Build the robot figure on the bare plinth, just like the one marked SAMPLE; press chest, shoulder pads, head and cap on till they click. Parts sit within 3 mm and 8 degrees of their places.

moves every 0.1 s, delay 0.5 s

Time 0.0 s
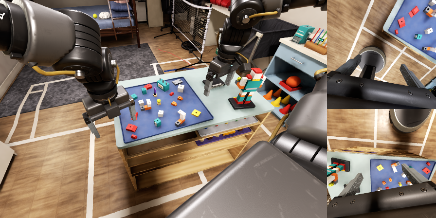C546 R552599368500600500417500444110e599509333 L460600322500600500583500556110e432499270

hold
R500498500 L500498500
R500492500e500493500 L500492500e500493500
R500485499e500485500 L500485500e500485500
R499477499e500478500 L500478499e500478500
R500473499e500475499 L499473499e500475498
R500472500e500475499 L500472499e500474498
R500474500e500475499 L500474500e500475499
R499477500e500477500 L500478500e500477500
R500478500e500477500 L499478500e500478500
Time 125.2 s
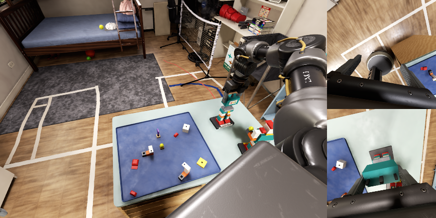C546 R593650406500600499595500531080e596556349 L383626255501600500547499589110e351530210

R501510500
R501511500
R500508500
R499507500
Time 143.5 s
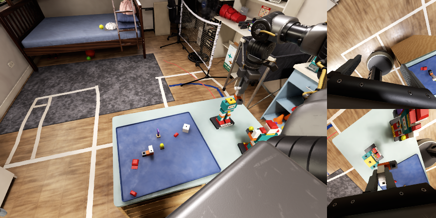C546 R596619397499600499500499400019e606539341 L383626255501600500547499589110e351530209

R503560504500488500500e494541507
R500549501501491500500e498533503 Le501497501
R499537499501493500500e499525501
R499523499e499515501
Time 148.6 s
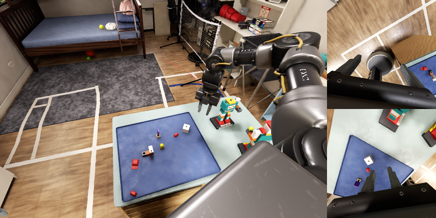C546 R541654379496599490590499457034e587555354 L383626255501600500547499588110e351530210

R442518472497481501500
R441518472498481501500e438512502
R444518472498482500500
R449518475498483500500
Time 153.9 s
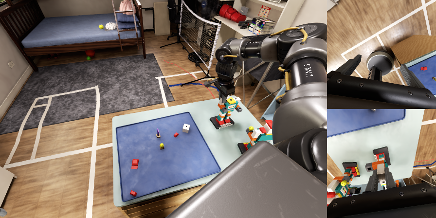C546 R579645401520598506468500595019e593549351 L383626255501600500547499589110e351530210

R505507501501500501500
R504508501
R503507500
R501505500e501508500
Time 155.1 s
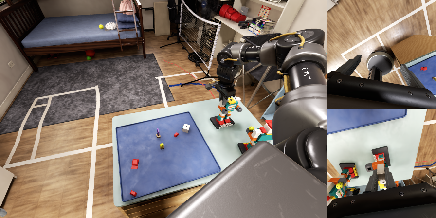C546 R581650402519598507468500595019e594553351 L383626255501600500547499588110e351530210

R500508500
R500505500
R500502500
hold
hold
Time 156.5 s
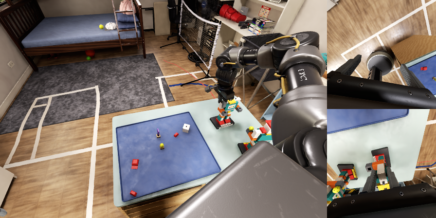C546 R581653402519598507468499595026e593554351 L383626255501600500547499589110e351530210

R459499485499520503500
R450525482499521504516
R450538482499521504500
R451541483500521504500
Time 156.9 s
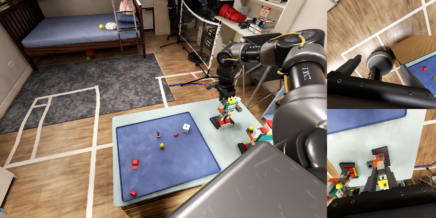C546 R580645401519598506472500596026e594550350 L383626255501600500547499589110e351530210

R452540482501521505500e475520511
R452539482501521505500
R452539482501522505500
R451541483502522505500
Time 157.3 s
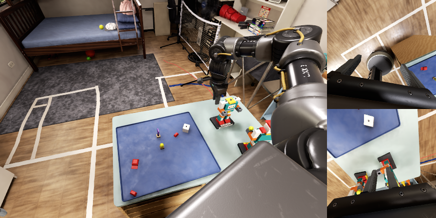C546 R561649394514599500503500600028e587553354 L383626255501600500547499588110e351530210

R451541484502521504500
R455538485502520504500
R460535486502518504500
R469531489502515503500
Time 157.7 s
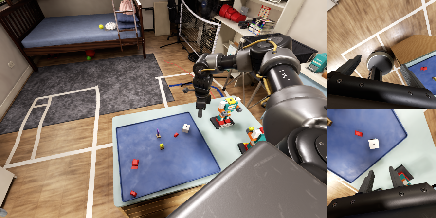C546 R544663388509600498528500596042e576563358 L383626255501600500547499589110e351530210

R478526493502512502500
R488518496502508502500
R495508498
hold
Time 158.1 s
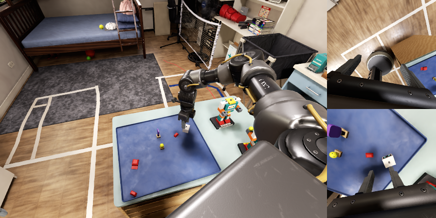C546 R523681381502600498557500582042e565575359 L383626255501600500547499589110e351530210

R500499500500500500500
hold
R500501500
R501507500
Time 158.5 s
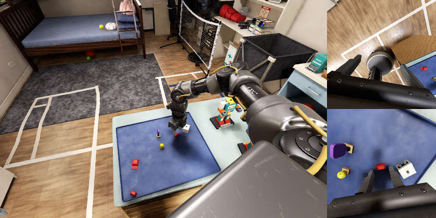C546 R517689379500600500567500575042e561581358 L383626255501600500547499588110e351530210

R501512501
R501515500
R500514500
R500511500
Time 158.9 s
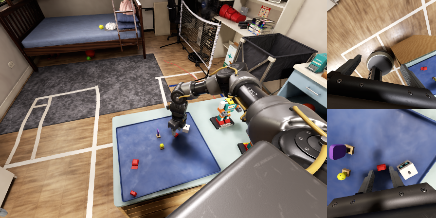C546 R517689379500600500567500574042e560581358 L383626255501600500547499589110e351530210

R500506501500500500460
R500503500500500500460
R500501500500500500463
hold
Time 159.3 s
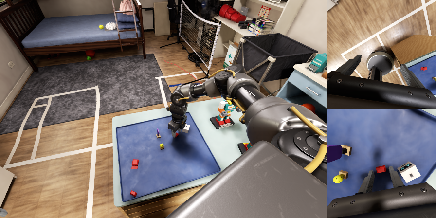C546 R517694379500600500567500575042e558585357 L383626255501600500547499589110e351530210

R500499500
R500489500500501500500
R501476500500505500500
R505460502500516500500
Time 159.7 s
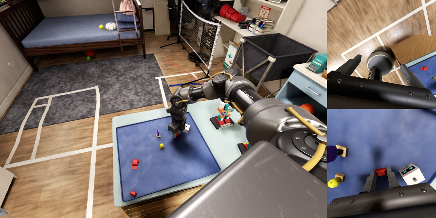C546 R517696380500600500567500575028e558586357 L383626255501600500547499589110e351530210

R512452504500527500500e526470504
R522450508500533500500
R531455510499535500500
R539461513499535500500
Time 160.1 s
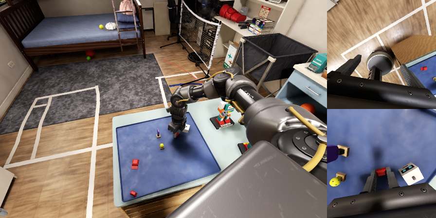C546 R518690379500600500570500571027e560583357 L383626255501600500547499589110e351530210

R544467515499535500500
R548469517500536499500
R547470516500536499500
R547470517500536500500
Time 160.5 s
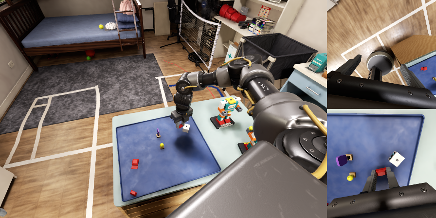C546 R525672382500600501592500539027e572572358 L383626255501600500547499589110e351529210

R547471517500535500500
R548471517500535500500e523480490
R548471516500535499500e518476491 Le500499500
R546471516500535500500e514476492 Le500500500
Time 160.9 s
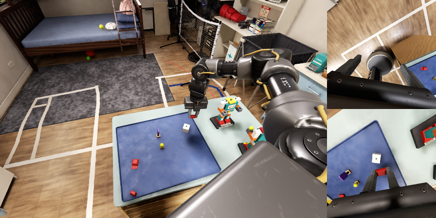C546 R543659388500600500599500490027e587565354 L383626255501600500547499589110e351529210

R546472516500535500500e512481492
R546476516500533499500e509486494
R544485515500531499500e504493497
R533500512500525499500
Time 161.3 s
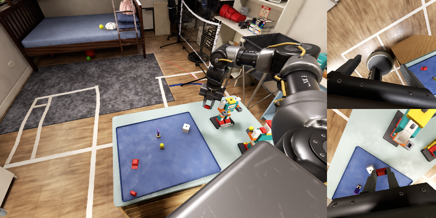C546 R563647395500600500582501443027e596558349 L383626255501600500547499589110e351530210

R520511507500519500500
R508513503500510499500
R502505501
hold
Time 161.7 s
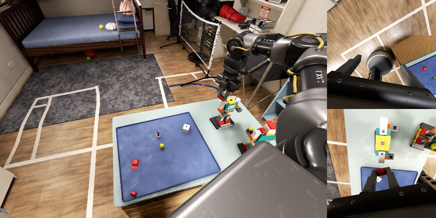C546 R581638402500600500548500412027e601552347 L383626255501600500547499589110e351530210

hold
hold
R500505500
R500510500
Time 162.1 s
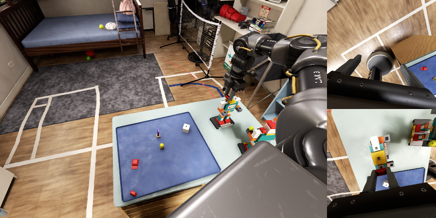C546 R586642403500600500531500405027e600554347 L383626255501600500547499589110e351530209

R500512500
R500509500
R500507500
R500507499
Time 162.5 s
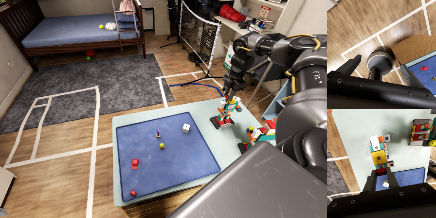C546 R586642404500600500532500405027e600554347 L383626255501600500547499589110e351530210

hold
hold
R500500500
hold
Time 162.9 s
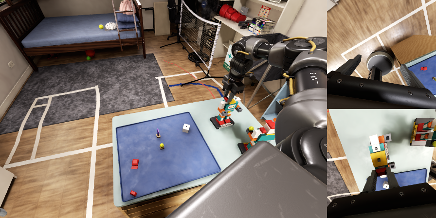C546 R586646403500600500532500405027e599556348 L383626255501600500547499588110e351530210

hold
R500503500
R500507500
R500508500
R500510500
R500512500499500501500
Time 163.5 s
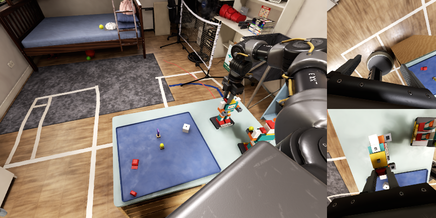C546 R586647404500600500532500405027e599557348 L383626255501600500547499589110e351530210

hold
R500508500
R500505500
R500501500
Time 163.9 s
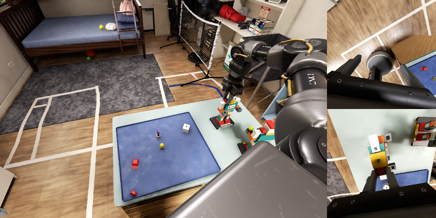C546 R587648404500600501532501405027e599557349 L383626255501600501547499588110e351530211

R500499500
R500498500
hold
hold
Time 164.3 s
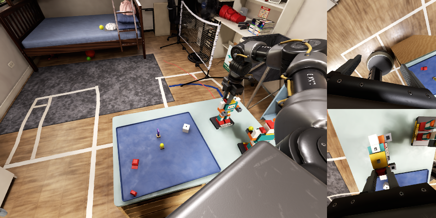C546 R586648404500600500532500405027e599557349 L383626255501600501547499589110e351530210

R500499500
hold
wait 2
R500500500
hold
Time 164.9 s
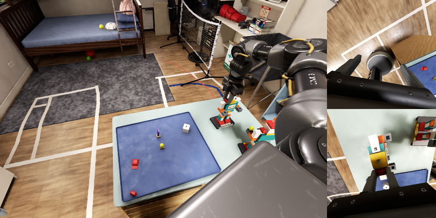C546 R586648404500600500532500405027e599557348 L383626255501600500547499589110e351530210

hold
hold
R500500500500500500510
R500500500500500500507
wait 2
R500497499
R499486499
R494477495500498500500
R480479483500495500500
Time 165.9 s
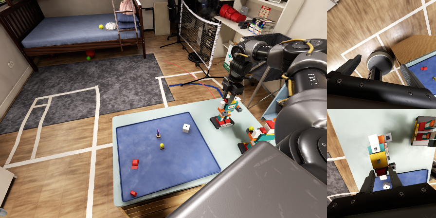C546 R586648404500600500532500405034e599557348 L383626255501600500547499589110e351530210

R466488470500493500500
R456501463500492500500
R453511460500491500466
R451517458499491500500
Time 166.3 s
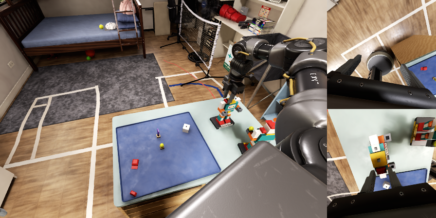C546 R585643403499600500532500405034e600555347 L383626255501600500547499589110e351530210

R452517458499491500500e492502505
R452517459499491500500
R451517459500491501500
R451517458499491501500
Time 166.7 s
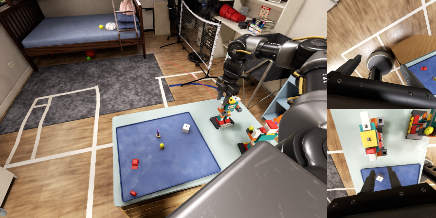C546 R570642390500600501543501410034e605555344 L383626255501600500547499589110e351530210

R452517458499491501500
R452517458499491500500e463509519
R453517459500491500500e458510519
R452517459500491500500e451511519
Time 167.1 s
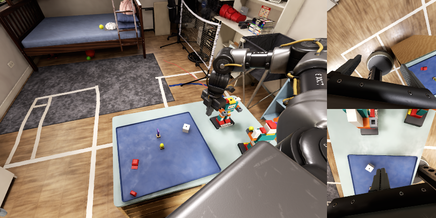C546 R548650371500600501555500416000e600557348 L383626255501600500547499589110e351530210

R452517459499491501500e447514516
R452517458499491500500
R452517459500491500500
R452516459500491500500
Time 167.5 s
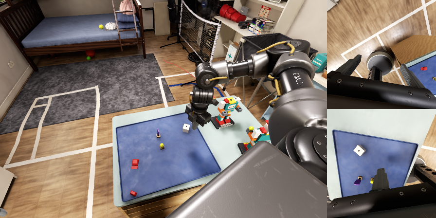C546 R529656354500600501565500424000e585560355 L383626255500600500547499589110e351530210

R452516460500491501500
R452516459500492501500e434519495
R453516459500492500500e433518490
R452516459500491500500e432518484
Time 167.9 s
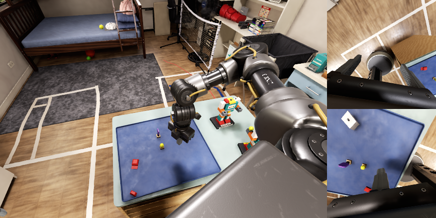C546 R512663340501600500573500432000e561567361 L383626255500600500547499589110e351530210

R453517459500491500500e437521479
R452518459500491500500e440520475
R455519461500491500500e445520471
R460523465500491501500e455520471
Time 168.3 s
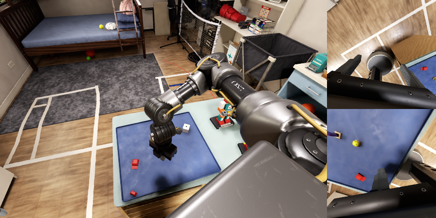C546 R492670324500600500581500441000e534576359 L383626255500600500547499588110e351530210

R469526473500493501500
R480526483500495501500
R490523491500496501500
R497514498
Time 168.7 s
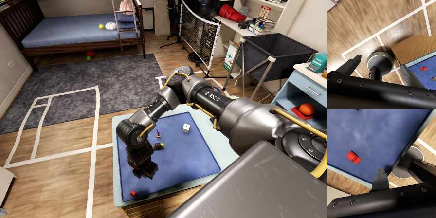C546 R473677307501600500588499452000e509584349 L383626255501600500547499589110e351530210

hold
R500500501500500500500
R500499500
hold
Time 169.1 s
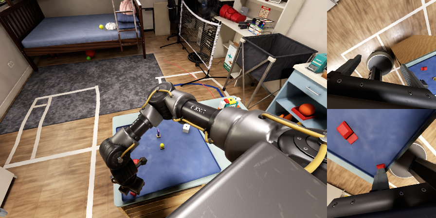C546 R464687299500600500591500459000e500592340 L383626255501600500547499588110e351530210

R500502499
R501507498
R501510497
R501510498
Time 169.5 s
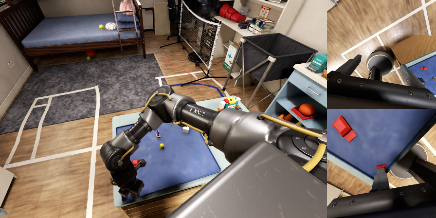C546 R463688299500600500592500460000e500593340 L383626255501600500547499589110e351530210

R500508499
R500506500
hold
R500502500
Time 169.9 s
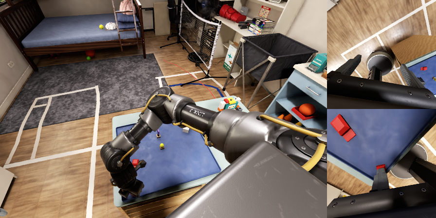C546 R464691298500600500592500460000e500594339 L383626255501600500547499589110e351530210

R500502501
R499502503
R499502505
R499503506
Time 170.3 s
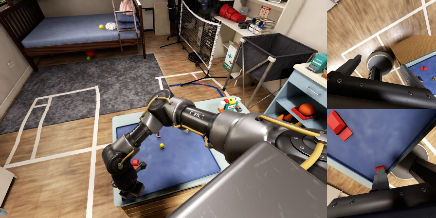C546 R463693298500600500592500460000e500596338 L383626255501600500547499589110e351530210

R499503506
R499502507
R499503507
R499503507
R499503507
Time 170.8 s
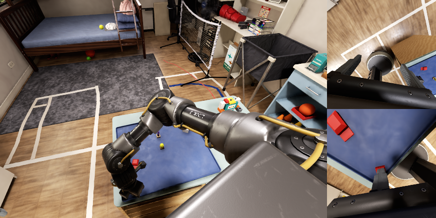C546 R463693300500600500592500460000e500595339 L383626255501600501547499589110e351530210

R499503508
R499503507
R499503507
R499503506
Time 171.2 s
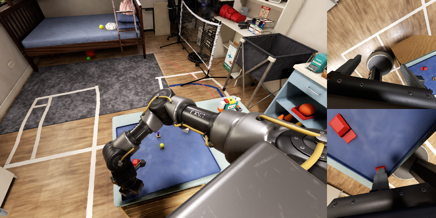C546 R463693301500600500592500460000e501595339 L383626255501600501547499588110e351530210

hold
R500501502
R500498502
R500492501
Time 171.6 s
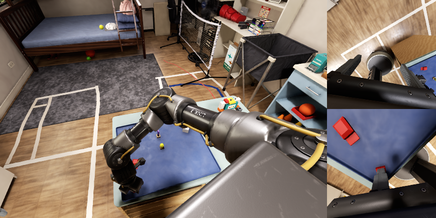C546 R462693304500600500592500460000e501594340 L383626255501600501547499589110e351530210

R500486500
R500487499
hold
hold
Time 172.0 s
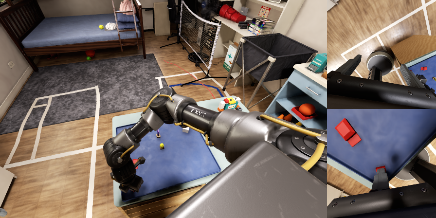C546 R462693304500600500592500460000e502594340 L383626255501600500547499589110e351530210

hold
hold
R501500500500500500540
R500500500500500500540
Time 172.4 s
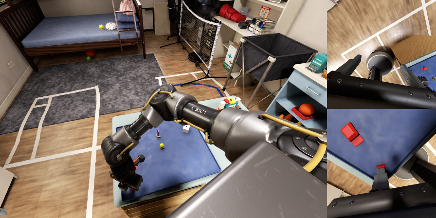C546 R462688304500600500591500460000e501592341 L383626255501600500547499589110e351530210

R500500501500500500540
R499500500500500500540
R500500500500500500530
hold
hold
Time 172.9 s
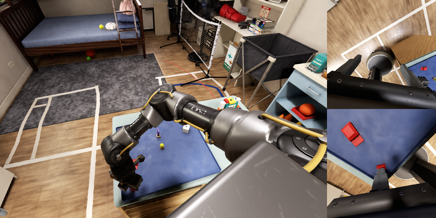C546 R462688304500600500591500460000e501592341 L383626255501600500547499589110e351530210

hold
hold
hold
R500506500
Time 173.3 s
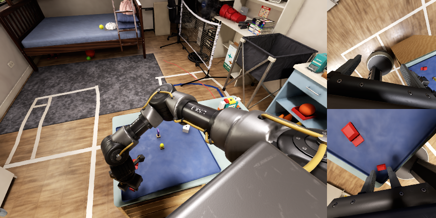C546 R462688304500600500592500460042e501592341 L383626255501600500547499589110e351530210

R500512500
R500516500
R500514501e500506497
R501511500e499503498
R500507500500500500460e500502499
R500504500500500500460
